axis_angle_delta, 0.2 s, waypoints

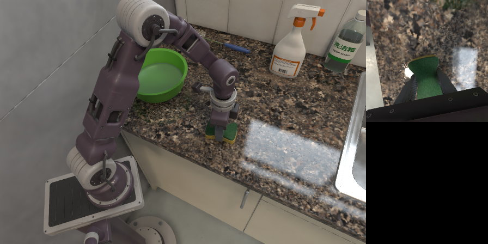R 467 99 20, 0 1 -100, 55 84 1, 47. Camera 291 -303 716, 8 56 -82, 96 -27 -9

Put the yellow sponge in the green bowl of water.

position: -2.5 -2.2 -0.1; rotation: -0.50 0.87 0.00 0.5; gripper: 4.5
